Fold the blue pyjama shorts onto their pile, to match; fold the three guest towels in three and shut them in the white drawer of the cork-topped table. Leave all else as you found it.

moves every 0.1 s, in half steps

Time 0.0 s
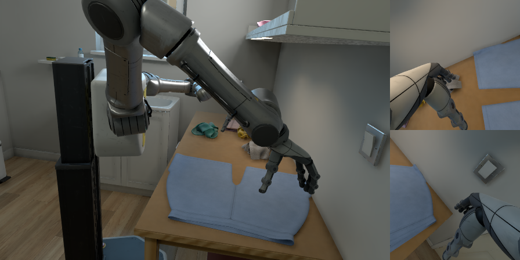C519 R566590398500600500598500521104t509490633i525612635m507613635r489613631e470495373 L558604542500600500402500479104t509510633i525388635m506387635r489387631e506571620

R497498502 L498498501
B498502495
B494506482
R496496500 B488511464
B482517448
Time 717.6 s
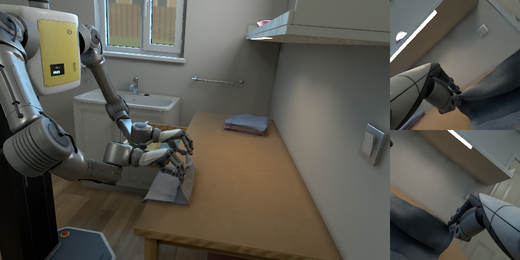C519 R499618455575566493566425493000t517541632i525551635m504549635r488551631e421569384 L506622512573569497431573503000t516465633i524449635m503451634r488449631e405603589

R461512506499500487500t503527487 L466510502500498488500t503471488
R458516505499500487500t503527487 L466512502500498488500t503471488
R460518504499500487500t503527487e486522511 L467512504500498488500t503471488
R463520504499500487500t503527487 L467516504500498488500t503471488
R465518505499500487500t503527488 L470516505499498491500t503471488
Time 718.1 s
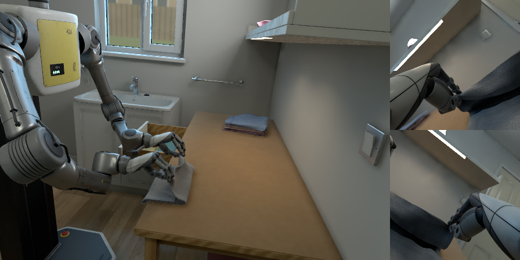C519 R489622456582557492556418494000t517542632i525551635m504549635r488551631e416575387 L498626513579561498439579501000t516464633i525449635m503451634r488449631e400604590

R465520505498500489500t503527488 L472516504500498493500t503471488
R466518502t503527488 L472514504t503471488e493500504
R466520502500500496500t503527487 L472514504500500496500t503471488
R467522504500500496500t503527487i494482491 L472516504500500496500t503471488
R467524504500500496500t503527487 L473520503t503471488
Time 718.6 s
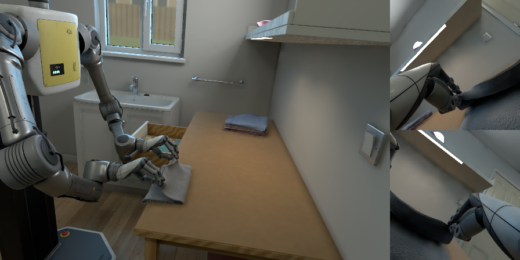C519 R481627457585551491551414495000t517542632i525551635m504549635r488551631e411581389 L491630513582557499443582501000t516464633i525448635m503451634r488449631e396604591

R469524503500500496500t503527487 L474520504501498497500t503471488
R471526502500500496500t503527487e490516514 L473520503500498496500t503471488
R472528504500500496500t503527487e491518515 L474522504t503471488
R476524503500500496500t503527487e491516513 L480518503t503471488
R480518503t503527487 L485514502t503471488
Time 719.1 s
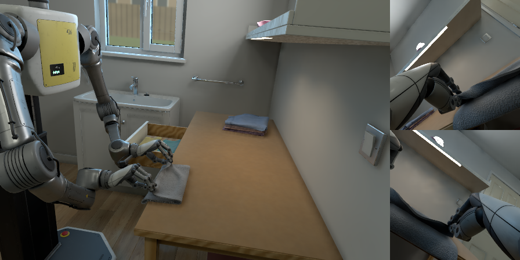C519 R474634458587548491547412495000t517542632i526551635m504549635r488551631e408585392 L485635514584555500445584500000t516464633i525448635m503451634r488449631e393605590

Rt503527487 L491506501499500498500t503471488
R496502500t503527487 L496502500t503471488
Rt503527487 Lt503471488
Rt503527487 Lt503471488
Rt503527487 Lt503471488
Rt503527487 Lt503471488
Rt503527487 Lt503471488
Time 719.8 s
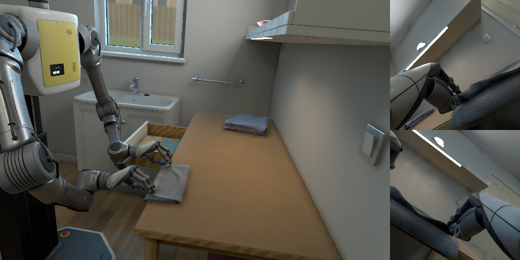C519 R473635458587548491547412495000t517542632i526551635m504549635r488551631e407586393 L484636514584554500446584500000t516464633i525448635m503451634r488449631e393605590

R492500498499500498500t503527487 L492498503500498500500t503471488
R486502497t503527487 L485498502502496499500t503471488
R481502496t503527487 L479498504t503471488
R481502496t503527487 L479498504500498500500t503471488
R486500497499500498500t503527487 L486500504500498500500t503471488
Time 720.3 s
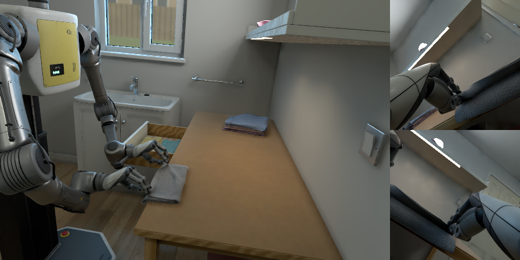C519 R469636457588547491547412495000t517542632i526551635m504549635r488551631e405587392 L480636515584554502446584499000t516464633i525448635m503451634r488449631e390606590

R493500500t503527487 Lt503471488
Rt503527487 Lt503471488
Rt503527487 Lt503471488
Rt503527487 Lt503471488
R498498501t503527487 Lt503471488
Rt502524489i495485492m502493495r500502500 Lt502473490i495516492m502506496r500498500
